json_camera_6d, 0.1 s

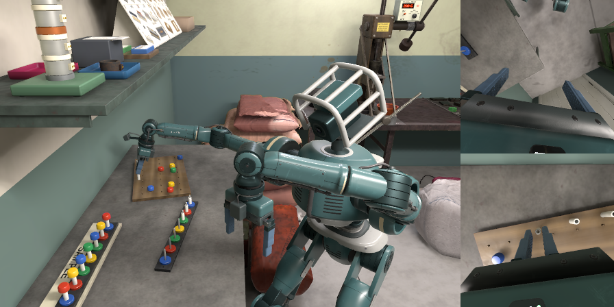R -410 74 1573, -33 89 31, -23 -39 89, 21. L 42 203 841, 0 92 40, 70 28 -66, 110. Base. Camera 752, 0 -92 -40
{"right": {"position": [-0.410, 0.074, 1.573], "rotation": [-0.916, -0.218, -0.337, -0.234, -0.395, 0.889], "gripper": 0.021}, "left": {"position": [0.042, 0.203, 0.841], "rotation": [0.715, -0.279, 0.641, 0.699, 0.281, -0.658], "gripper": 0.110}, "base": [0.000, 0.000, 0.000]}

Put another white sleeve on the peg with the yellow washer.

{"right": {"position": [-0.410, 0.087, 1.577], "rotation": [-0.916, -0.218, -0.337, -0.233, -0.395, 0.889], "gripper": 0.021}, "left": {"position": [0.042, 0.203, 0.841], "rotation": [0.715, -0.279, 0.641, 0.699, 0.281, -0.658], "gripper": 0.110}, "base": [0.000, 0.000, 0.000]}
